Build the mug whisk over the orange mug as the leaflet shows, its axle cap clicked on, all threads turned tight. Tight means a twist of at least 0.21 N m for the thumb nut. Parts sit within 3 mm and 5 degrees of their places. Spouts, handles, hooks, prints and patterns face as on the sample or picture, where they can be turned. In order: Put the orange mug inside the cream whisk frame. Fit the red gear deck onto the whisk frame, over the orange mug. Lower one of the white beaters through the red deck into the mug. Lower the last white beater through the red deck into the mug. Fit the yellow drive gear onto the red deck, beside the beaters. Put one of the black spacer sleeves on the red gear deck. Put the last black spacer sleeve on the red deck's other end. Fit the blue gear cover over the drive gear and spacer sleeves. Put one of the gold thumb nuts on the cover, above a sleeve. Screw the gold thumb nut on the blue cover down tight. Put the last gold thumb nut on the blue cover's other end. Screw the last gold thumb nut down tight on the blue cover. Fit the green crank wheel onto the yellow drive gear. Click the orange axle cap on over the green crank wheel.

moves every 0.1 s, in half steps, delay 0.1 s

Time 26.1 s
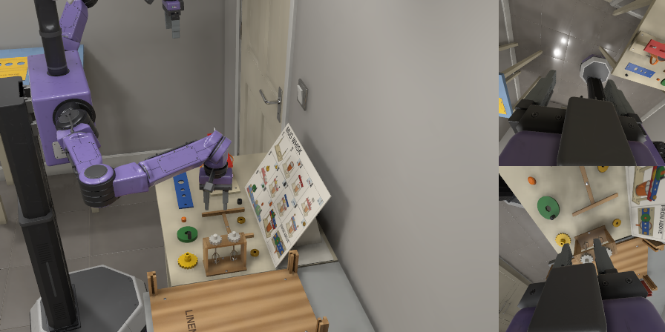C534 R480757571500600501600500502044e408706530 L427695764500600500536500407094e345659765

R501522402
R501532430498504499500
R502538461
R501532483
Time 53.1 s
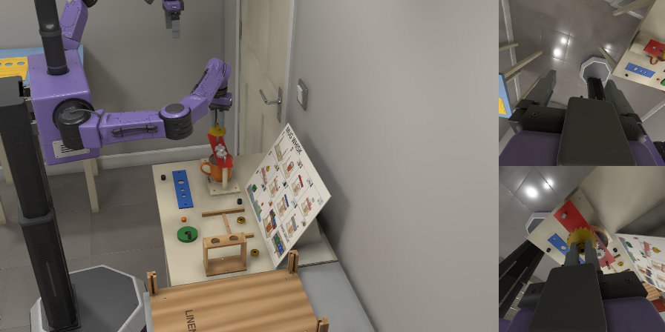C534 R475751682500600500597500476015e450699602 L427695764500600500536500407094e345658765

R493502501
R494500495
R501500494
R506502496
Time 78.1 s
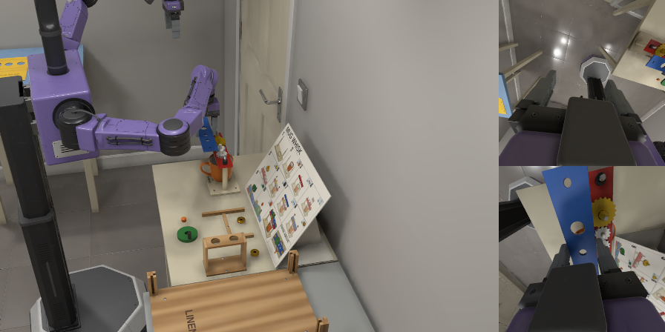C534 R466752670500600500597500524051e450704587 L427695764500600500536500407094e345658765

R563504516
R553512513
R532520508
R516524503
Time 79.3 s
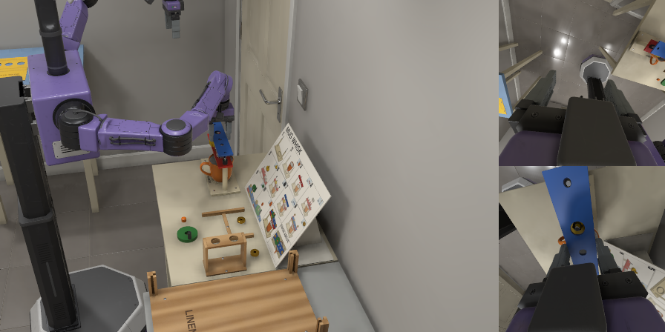C534 R478759672500600500597500524051e450708593 L427695764500600500536500407094e345659765

R500524500e499518502
R500522500
R500522500
R500518500
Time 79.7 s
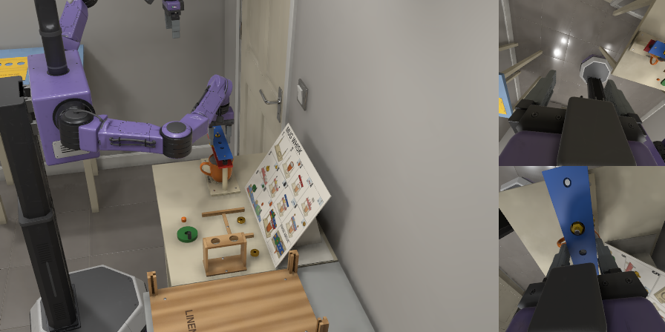C534 R478762672500600500597500524051e450710593 L427695764500600500536500407094e345658765

R500512500
hold
hold
R500502500500500500517
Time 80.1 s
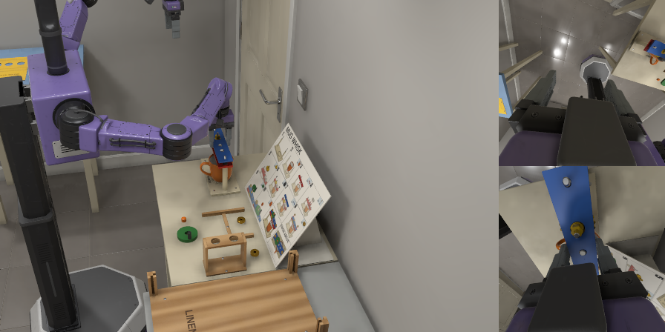C534 R478765672500600500597500524051e450712593 L427695764500600500536500407094e345658765

hold
hold
hold
R498496499
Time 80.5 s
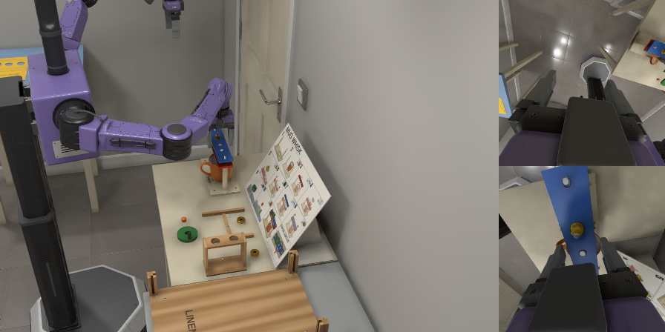C534 R478765673500600500597500524068e450712593 L427695764500600500536500407094e345658765

R498488499
R500474496
R505456485500494500500
R511442466500488500495e500476471
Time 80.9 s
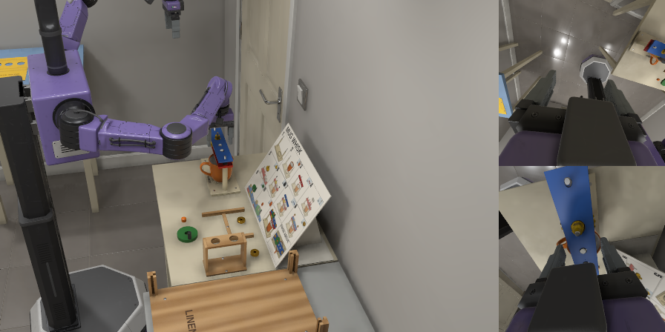C534 R477763672500600500597500524068e450711593 L427695764500600500536500407094e345658765

R520454437500478500500e496488450
R529478412500470500495e491506432
R537502391500464500500e485514416
R540518380500460500496e479524411
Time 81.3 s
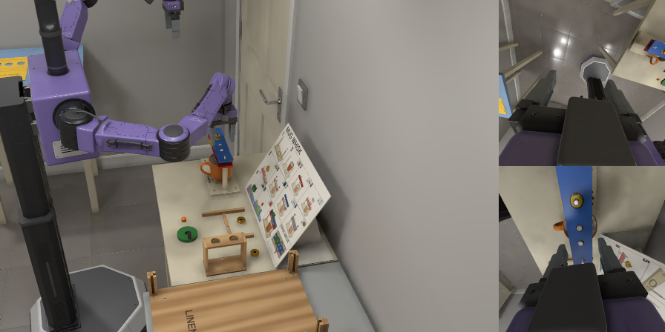C534 R481756662500600500593500537060e449708586 L427695764500600500536500407094e345659765

R541522376500458500500e476524414
R540522373498456499496e470520416
R540522373498456499500e469518424
R540522373498456499496e465516427
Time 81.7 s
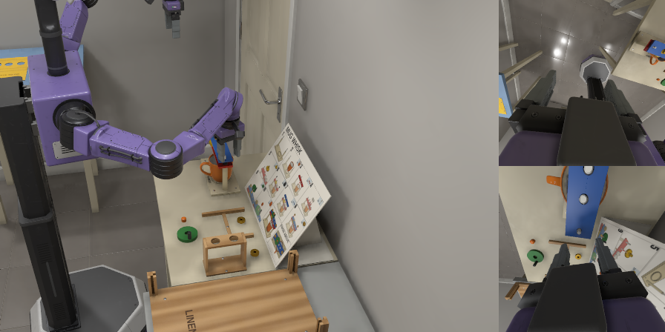C534 R488759641500600500581499559052e445712571 L427695764500600500536500407094e345659765

R540524373500456500500e465514433
R541528376500456500497e464514439
R537546385500460500500
R533568399498466499500
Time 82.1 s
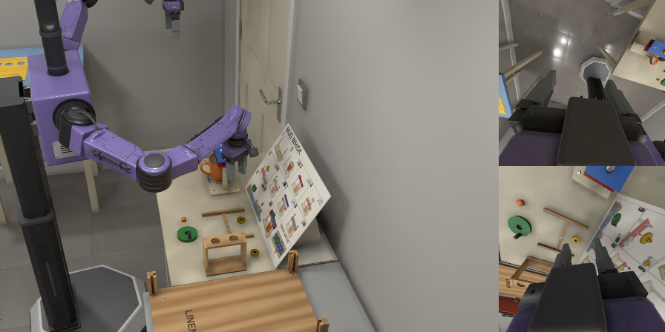C534 R495764620500600501563499577045e439715559 L427695764500600500536500407094e345659765

R522596429498476499500
R513614457498484499500
R506618483e492540503
R502608495e496538509
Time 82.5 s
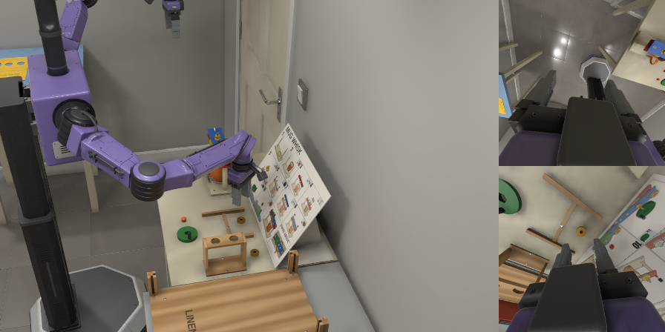C534 R499780608500600500552500585045e435718553 L427695764500600500536500407094e345659765

R500582500e498532510
R500556500
R500528500
hold
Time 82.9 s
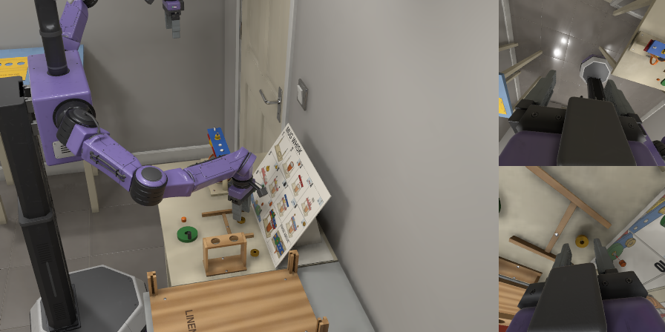C534 R499793607500600500551500586045e435724555 L427695764500600500536500407094e345659765

R500502500
hold
hold
R500510500
R500520500
